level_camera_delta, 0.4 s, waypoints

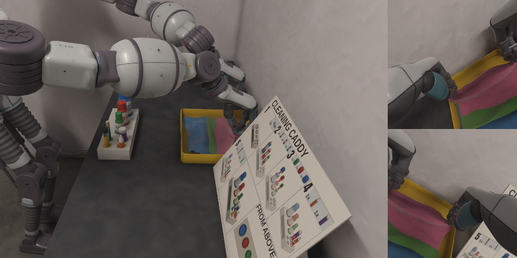R 174 505 800, 10 100 0, 99 -10 2, 0, tips 22 50 153, 32 63 155, 7 62 154. L 168 504 996, 8 100 0, -100 8 -3, 0, tips 20 -49 154, 30 -63 155, 6 -61 154. Base. Camera 611, 3 54 84, 100 -6 0

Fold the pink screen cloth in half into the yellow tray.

R500500500t504530486i497479490m500491495 L500500500t506465485i499523489m501509495 B500500500
